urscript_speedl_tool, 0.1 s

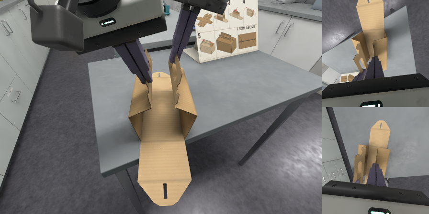R 37 164 361, -23 97 -1, 97 23 4, 1. L -33 164 268, 20 88 43, -97 24 -4, 1. Base. Head -5 44. Camera 335, 0 69 72, 100 0 0

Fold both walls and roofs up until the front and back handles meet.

speedl(in_tool([-0.009, -0.010, 0.028, 0.51, -0.01, 0.00]), a=5) # right
rq_move(173) # right
speedl(in_tool([0.016, -0.006, 0.015, 0.45, 0.00, -0.23]), a=5) # left
rq_move(254) # left
set_base([0.000, 0.000, 0.00])
set_head([0.00, 0.00])
